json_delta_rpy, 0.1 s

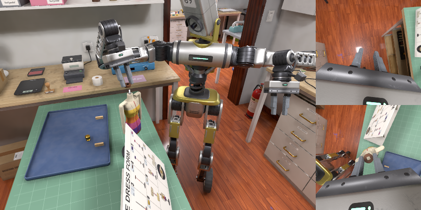R 444 -267 383, 23 34 -91, 82 -57 0, 27. L 369 331 284, 49 8 -87, 17 -99 0, 31. Base. Camera 1099 15 751, -81 -19 -56, -23 97 0

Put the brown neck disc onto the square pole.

{"right": {"position": {"x": 0.4, "y": 1.2, "z": -5.0}, "grip": 0.21}}
